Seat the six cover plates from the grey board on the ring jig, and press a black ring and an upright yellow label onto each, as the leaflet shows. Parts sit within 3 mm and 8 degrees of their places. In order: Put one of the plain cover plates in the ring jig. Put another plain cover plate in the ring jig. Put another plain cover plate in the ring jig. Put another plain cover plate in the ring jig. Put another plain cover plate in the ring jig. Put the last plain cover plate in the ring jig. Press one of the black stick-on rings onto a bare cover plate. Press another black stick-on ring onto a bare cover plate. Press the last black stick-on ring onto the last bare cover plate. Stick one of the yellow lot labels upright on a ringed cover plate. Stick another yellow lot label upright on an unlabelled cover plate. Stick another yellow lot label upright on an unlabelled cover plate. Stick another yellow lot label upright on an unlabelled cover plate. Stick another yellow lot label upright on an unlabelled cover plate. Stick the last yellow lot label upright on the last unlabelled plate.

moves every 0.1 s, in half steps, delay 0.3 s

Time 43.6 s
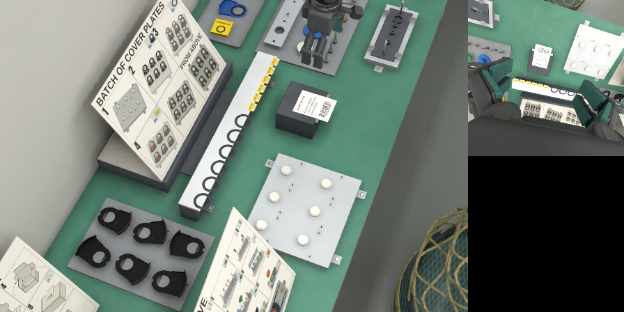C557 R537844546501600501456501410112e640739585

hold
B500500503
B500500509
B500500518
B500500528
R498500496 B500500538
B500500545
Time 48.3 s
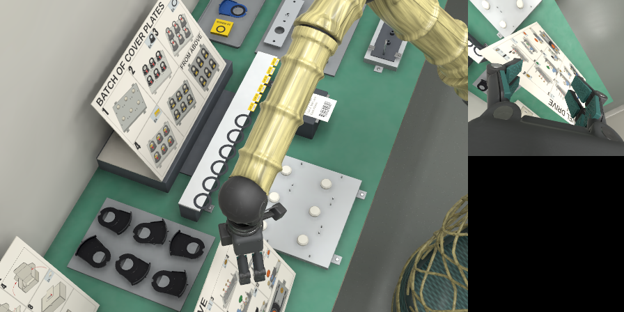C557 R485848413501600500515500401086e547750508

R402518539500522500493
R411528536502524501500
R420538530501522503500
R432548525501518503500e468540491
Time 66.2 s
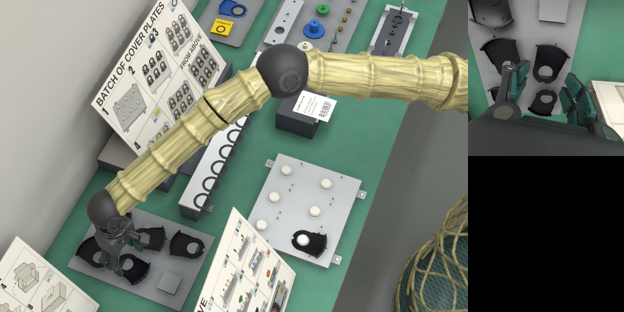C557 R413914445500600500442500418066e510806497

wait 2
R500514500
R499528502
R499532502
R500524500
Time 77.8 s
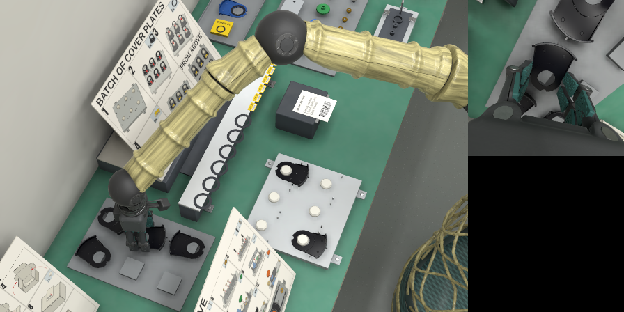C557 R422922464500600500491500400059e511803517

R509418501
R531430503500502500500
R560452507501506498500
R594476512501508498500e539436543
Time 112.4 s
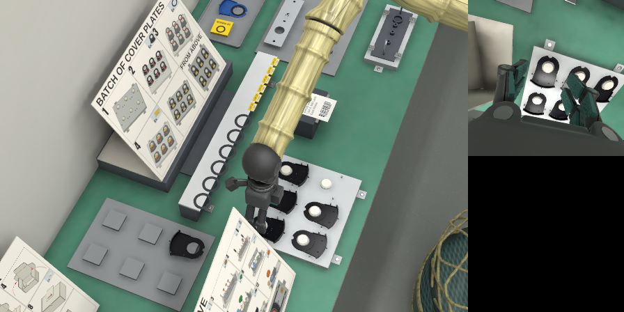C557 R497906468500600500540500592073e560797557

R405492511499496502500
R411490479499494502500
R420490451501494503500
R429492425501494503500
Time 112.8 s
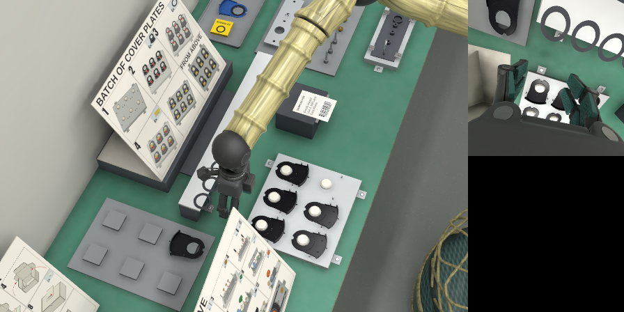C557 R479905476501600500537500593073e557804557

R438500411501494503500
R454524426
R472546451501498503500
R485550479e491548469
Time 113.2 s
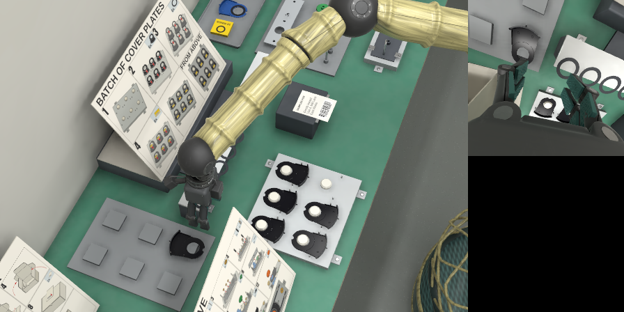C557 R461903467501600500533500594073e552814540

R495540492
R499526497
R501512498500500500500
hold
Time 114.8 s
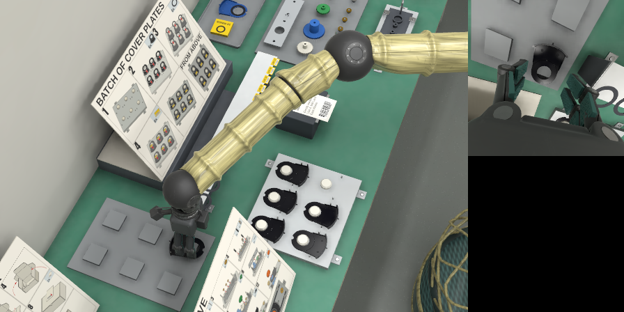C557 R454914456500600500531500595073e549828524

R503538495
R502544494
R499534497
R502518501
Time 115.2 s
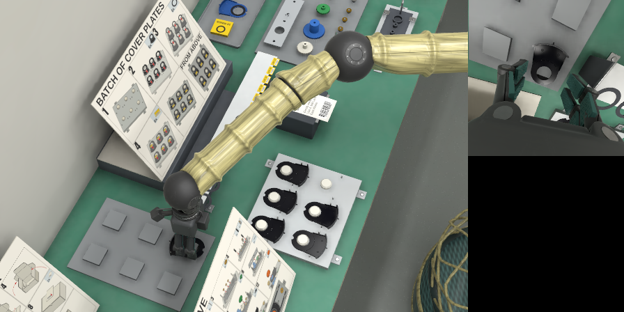C557 R455917455500600500530500595073e549829524

hold
R500498500
R501500498500500500481
R501500498
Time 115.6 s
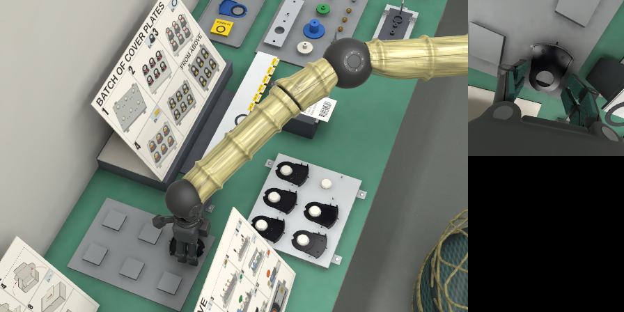C557 R455923455500600500530500595074e549833522

hold
hold
hold
hold
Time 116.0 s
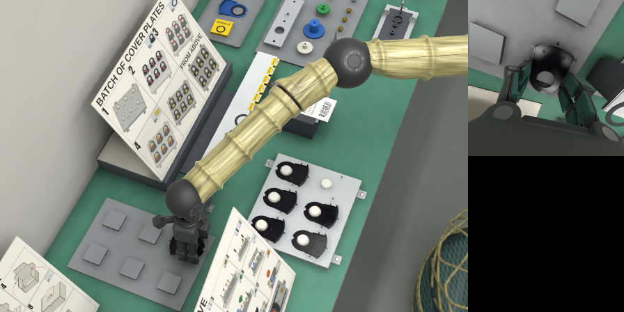C557 R455923455500600500530500595060e549833522

R500478500500500500494
R500452500
R502428501
R505420503500502500500e505458515
R516432512500518500500
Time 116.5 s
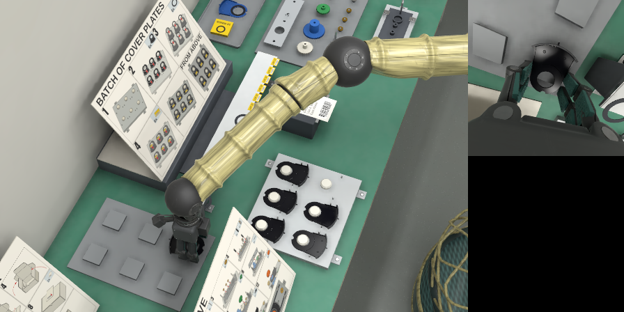C557 R454920455500600500530500595059e549832523

R530452524500538500500
R552474538498560499500e517414551
R567490552499578497500e527404558
R574498559499588497500e530412561
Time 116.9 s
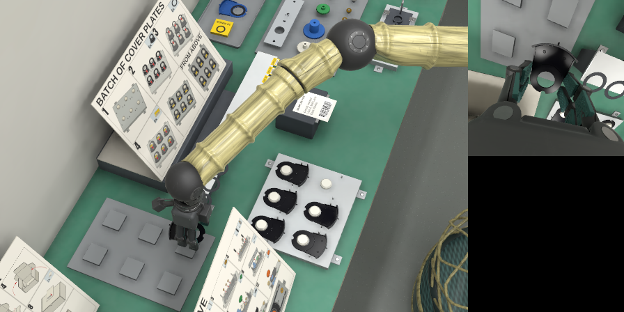C557 R457905457499600500539500592059e550822527

R576502560499592497500e532420558
R577502561499596497500e537418550
R580500560499596497500e541418540
R584500558499596497500e543418525
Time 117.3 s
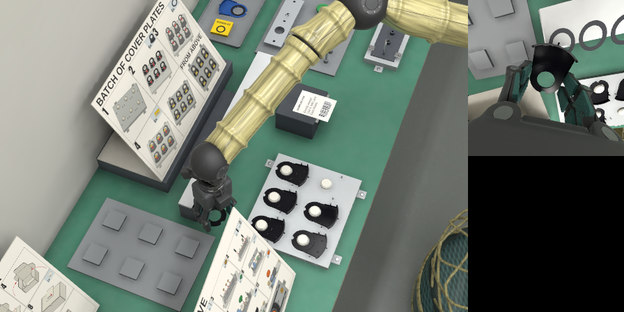C557 R471903468499600500584501554059e556803539

R587502553499598497500e549416512
R589502547499598497500e552418497
R592502542500598496500e553418484
R596502535502598497500e556420467
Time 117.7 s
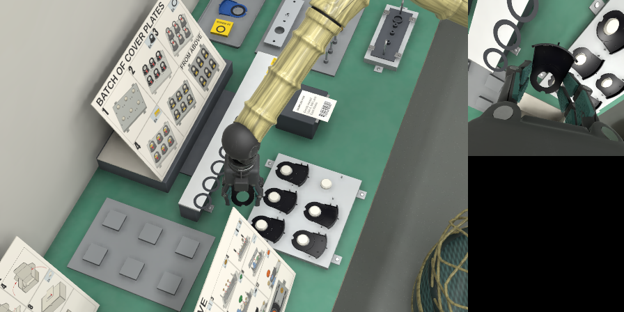C557 R489903481499600499599501485059e565784548

R598502529501598498500
R599502527501598498500
R599500527499598497500
R598504524499598497500
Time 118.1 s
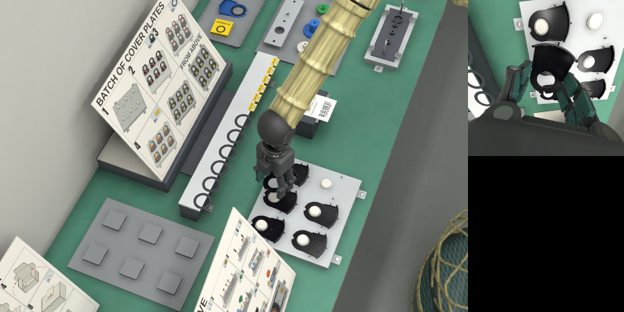C557 R509904490499600500562500422059e577766546

R595506525499596497500
R577524520501578498500
R552546514501552498500
R528556508501526498500
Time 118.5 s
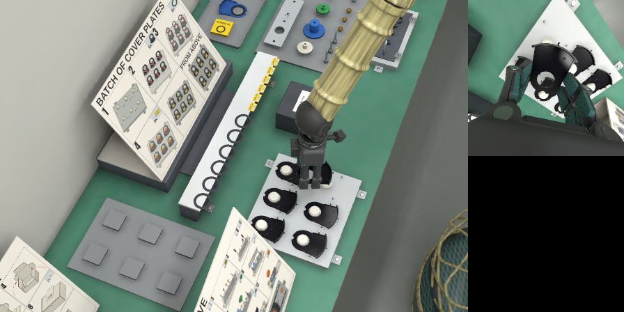C557 R531904495499600499493499400059e591750532

R510550504
R503532499
R501514498500500500500
R500504500
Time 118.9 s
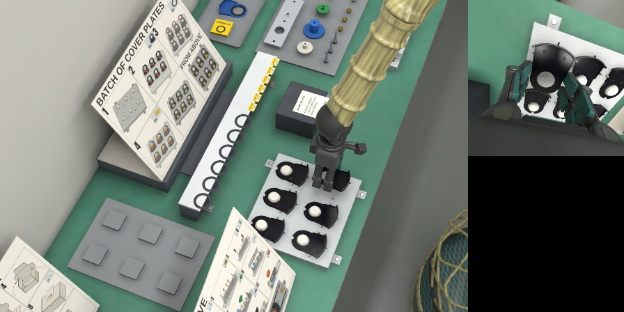C557 R541914498500600500460500408059e594749521

hold
hold
hold
hold
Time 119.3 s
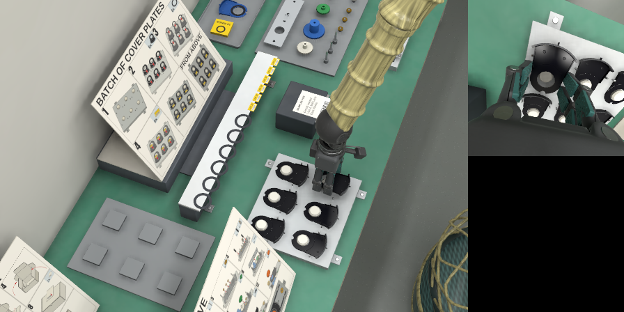C557 R541917498500600500460500408059e591752519

R503514499
R504526500
R503530499
R501524498
R501514498
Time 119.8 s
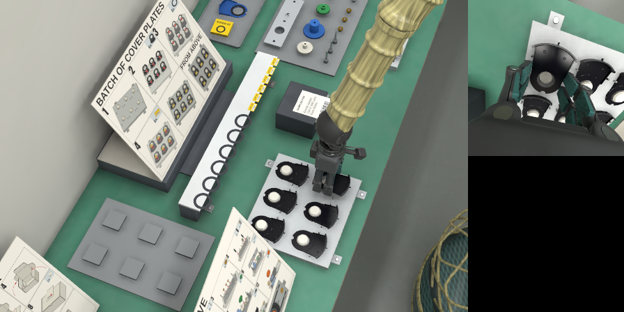C557 R541919498500600500460500408059e591752519

R501510498500500500514
hold
hold
hold
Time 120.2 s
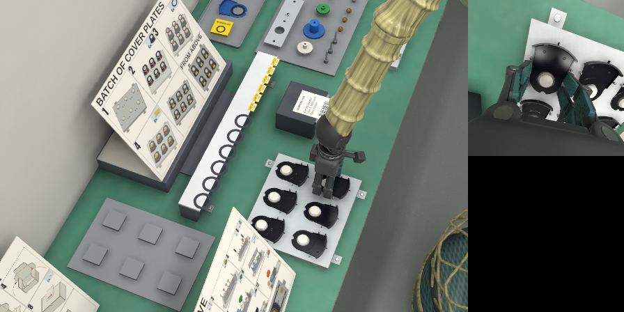C557 R541922498500600501460501408059e588755518

hold
hold
hold
hold
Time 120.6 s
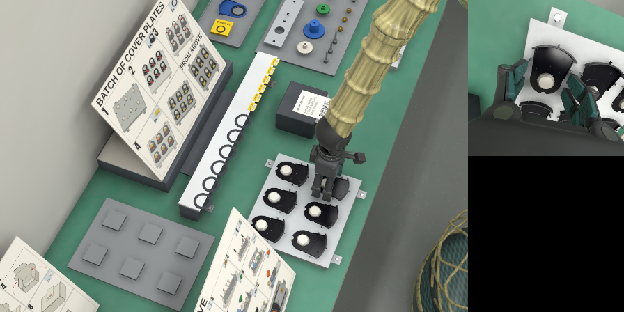C557 R541923498500600501460501408073e588755517

R500482500
R498460503496502502500
R484448514482506510500
R470452526465510518500e513476641
R462468533461514520500e506494655
R465482530465514518500e499514651
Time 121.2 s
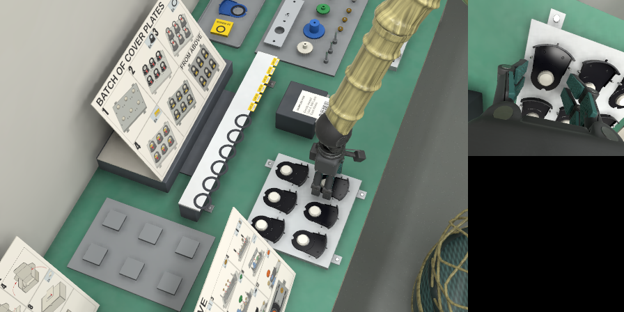C557 R541919498500600500459499409073e590753519

R466486524469512516500e500528654
R467486526469512516484e504540659
R467488529468514517500e507552661
R467486529469514518500
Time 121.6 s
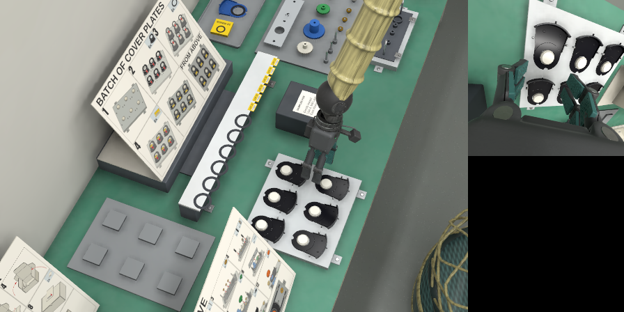C557 R534912504485596475453471416073e592751550

R467484529472516518500
R467486529472516518490
R462484533471520520500e530598651
R457482539469524523500e534606640
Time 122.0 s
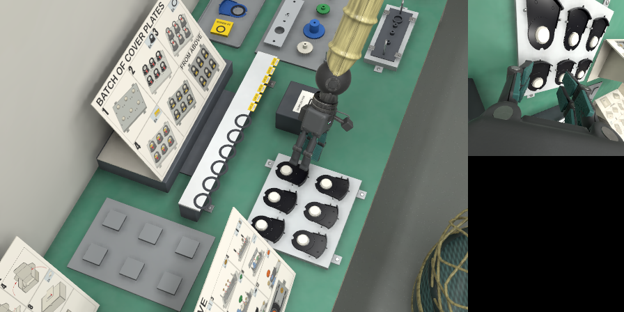C557 R527909510470585456451447431057e594761584

R453480541470528526500e538608623
R448478545471536531489e533606601
R441474552474548538500
R441472552482556540487e501588548
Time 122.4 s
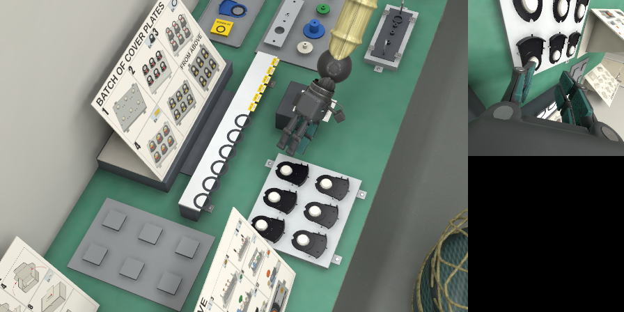C557 R519906517451569446451427451047e600781615

R449478546490562539500e470564510
R459482535495566530495
R471486524497570519500
R480488516498572511500
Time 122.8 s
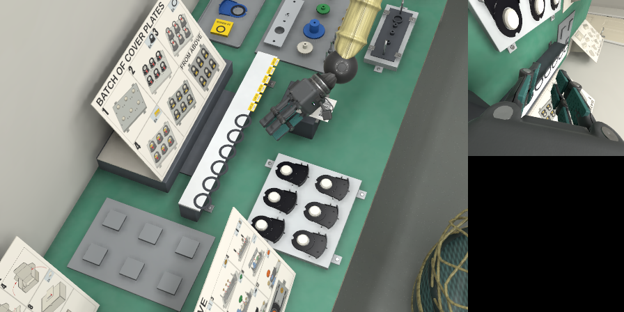C557 R506900528420543457462410481025e604801632

R490492508496570500500
R497496501495564492500
R502500497498546492500
R502500494500528493500
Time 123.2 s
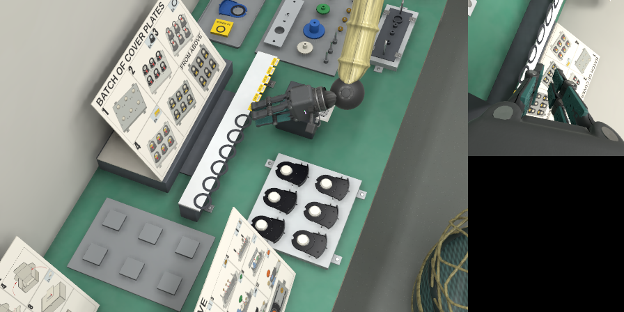C557 R499897536404528502472404500020e590804620

R502498497500518496500
R500498496499510497500
hold
hold
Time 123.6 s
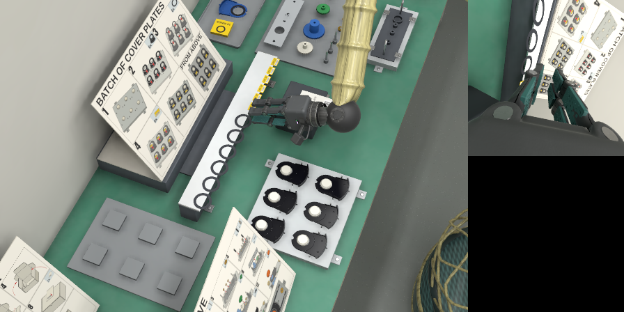C557 R499897536412533534469406512020e579803607

hold
hold
hold
hold
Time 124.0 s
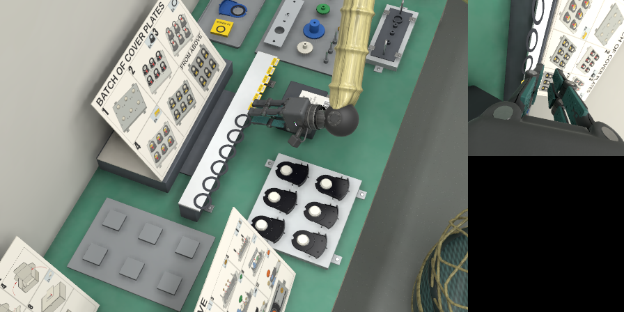C557 R499896536414535538468406514020e578803605

R503516499
R503534499e488526497
R503548499
R501552498
R496540500
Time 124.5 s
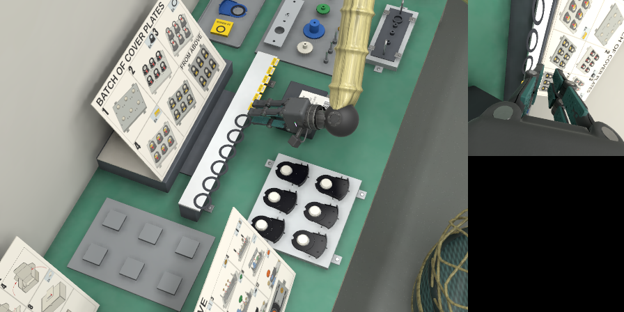C557 R499897536414535538468406514020e577803605

R491526504
R483516508
R480510509
R487500506
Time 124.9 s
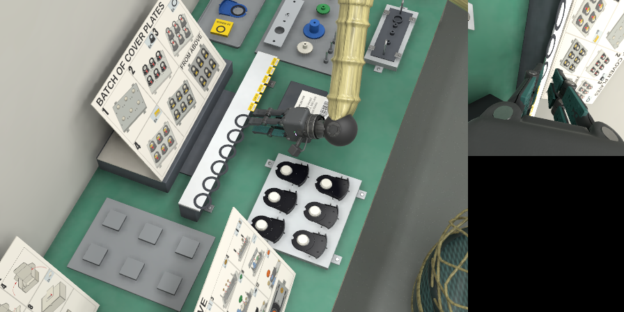C557 R499908536414534538469406514020e573810603

R496492502
R500486500
R500486500
hold
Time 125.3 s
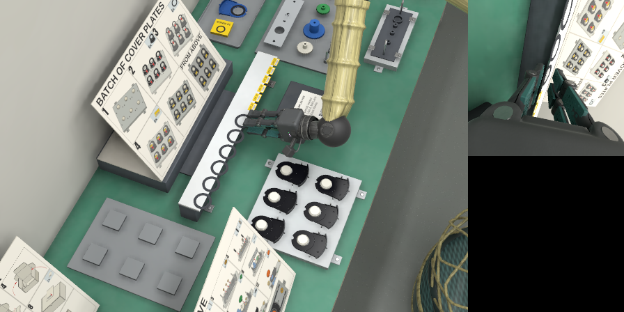C557 R495910538414535538468406514020e573812603

R501498498
R499500497500500500480
hold
hold
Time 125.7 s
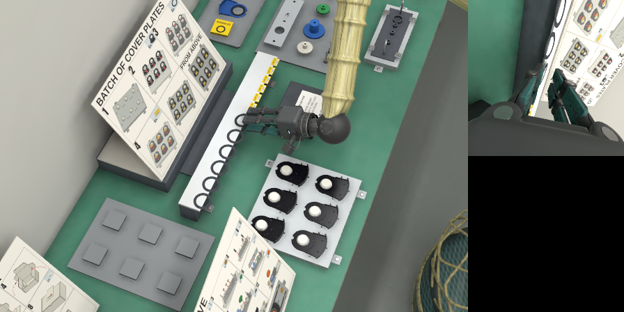C557 R495908538414535538468406514020e574810604

hold
hold
hold
R505488496
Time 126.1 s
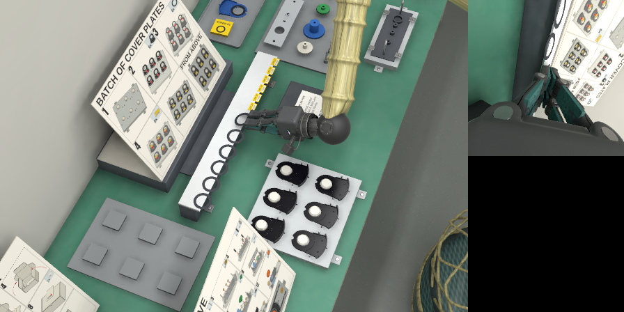C557 R495908538414535538468406514000e574810603

R511478486499500497500
R531478463496500488500
R550488439491500480500
R564504422489500476500
R569518413488500474500
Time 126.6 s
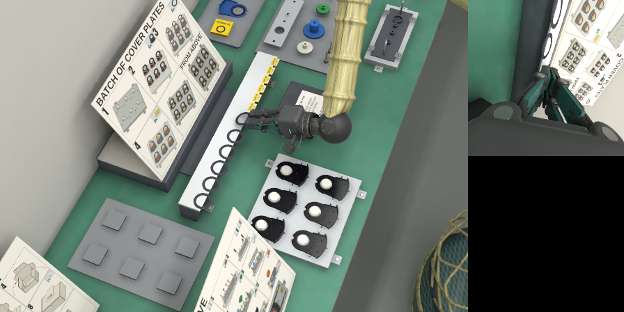C557 R496905536414535538468406514000e574808603

R566534419490500475500e471514460
R559544426492500476500
R543538447492500483500
R529526466493500489500
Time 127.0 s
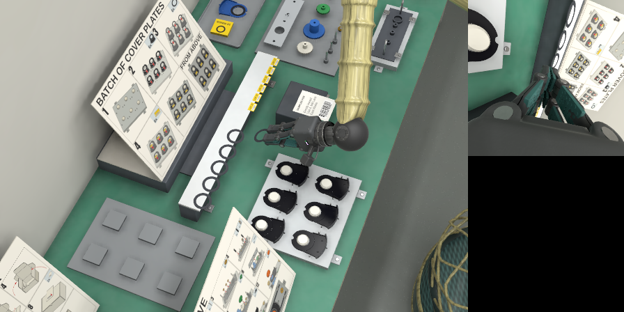C557 R509906521421551534453414521000e572805597

R515514484497500493500
R507506493
hold
R501500498
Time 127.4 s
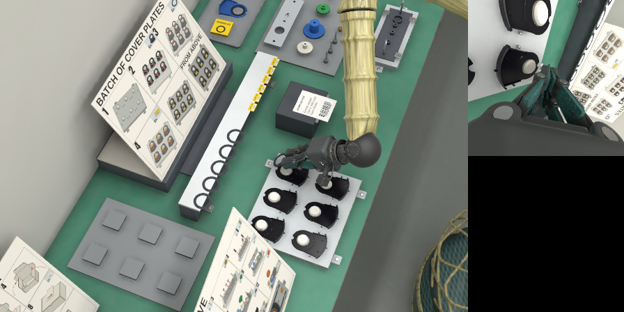C557 R519913509429563531442422526000e567809591

R501500498
hold
hold
hold
R502510497
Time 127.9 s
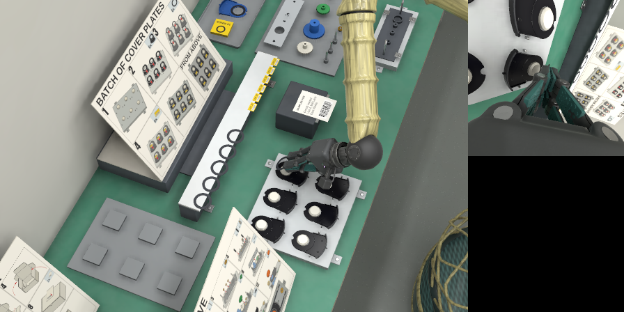C557 R519914508430564531442423526000e566810590

R503520492498498499500
hold
R501504498500500500510
R502500501500500500503
hold
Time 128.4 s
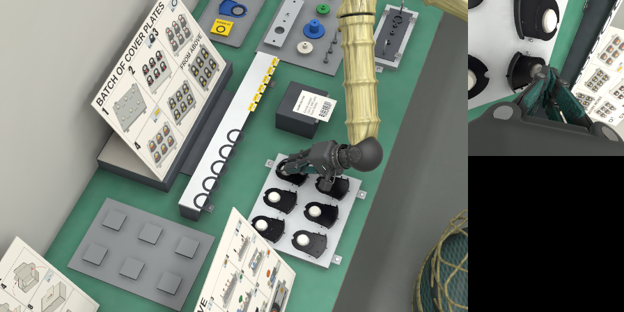C557 R520916507430564531441423526000e565811589

hold
hold
R501498498
hold
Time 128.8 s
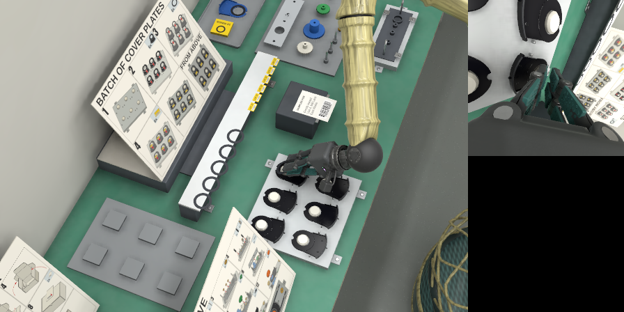C557 R520917507430564530441424526008e565812589

hold
hold
R501504498496500488500
R504508498490500475500
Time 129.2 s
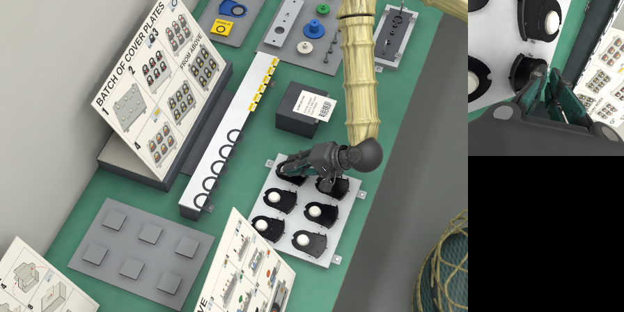C557 R520917507430564530441424526008e565811589

R503508499487500468500
R503508499485500467500
R501508498484500466500
R500508500484500466500
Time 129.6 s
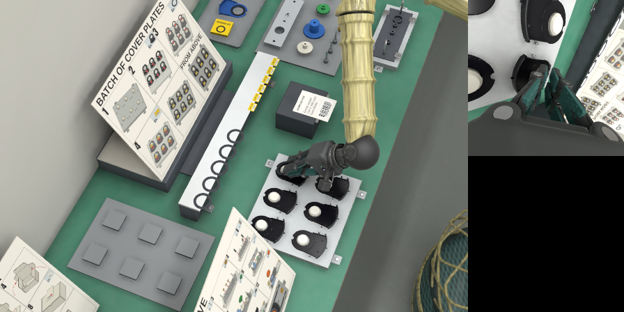C557 R520918507436572528434430528008e566811592

R500508500485498467500e514516530
R500506500488498471500e510518525
R500504500492500483500
R501502498
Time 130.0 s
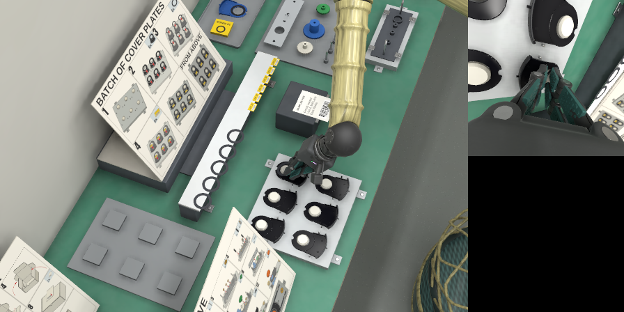C557 R521920507456588519419452535008e570812599

R505502496
R507500497
R507500497
R507500497
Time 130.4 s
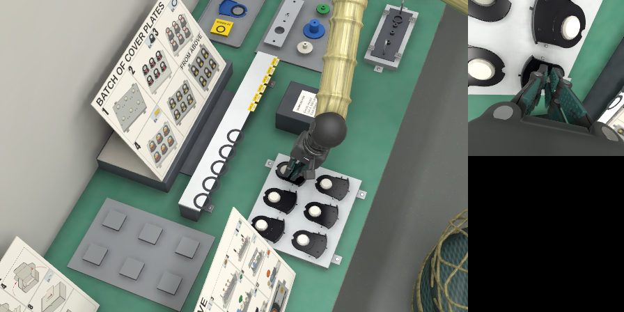C557 R521921507469594513414466537008e572815603

R500496500
R493490503500500500513
R488488504
R488490504500500500526
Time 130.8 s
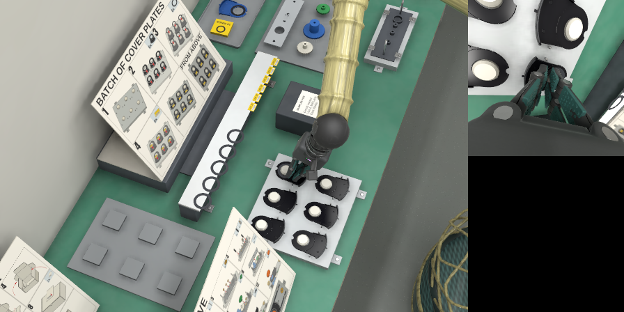C557 R522921506469594513414466537008e572814602

R493494503
hold
hold
hold
